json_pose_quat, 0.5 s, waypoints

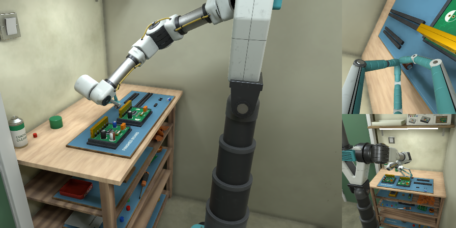R 600 -307 47, 2 -84 -54, -2 53 -84, 0, tips 0 -4 195, 8 1 197, -8 1 197. Base. Camera 17 828 567, 23 -88 -42, -96 -27 3
{"arm": {"position": [0.600, -0.307, 0.047], "rotation": [0.005, -0.015, 0.876, -0.482], "gripper": 0.000, "thumb": [0.000, -0.004, 0.195], "index": [0.008, 0.001, 0.197], "middle": [-0.008, 0.001, 0.197]}, "base": [0.000, 0.000, 0.000]}

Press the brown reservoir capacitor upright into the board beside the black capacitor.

{"arm": {"position": [0.599, -0.306, 0.053], "rotation": [0.004, -0.015, 0.881, -0.473], "gripper": 0.015, "thumb": [0.000, -0.015, 0.199], "index": [0.013, 0.007, 0.199], "middle": [-0.013, 0.007, 0.199]}}
